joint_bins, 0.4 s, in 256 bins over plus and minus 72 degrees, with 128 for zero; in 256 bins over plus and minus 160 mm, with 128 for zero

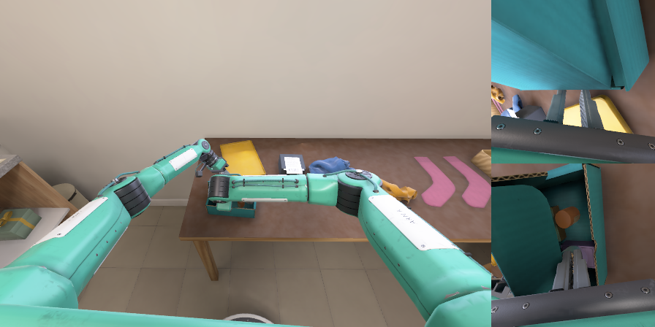R joints 68 4 -97 87 41 -81 2, 578 99 98, 44 -2 -90, -90 3 -44, 3. L joints 60 17 -68 38 105 -75 -27, 721 110 53, -16 -63 -76, 53 59 -61, 20. Torso joints 749. Base. Head 3 44. Camera 139 6 743, 71 4 -70, 6 -100 0

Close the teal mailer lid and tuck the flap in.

132 129 133 135 142 121 127 15 128 128 128 128 128 128 128 47 127 128 128 128 128 128
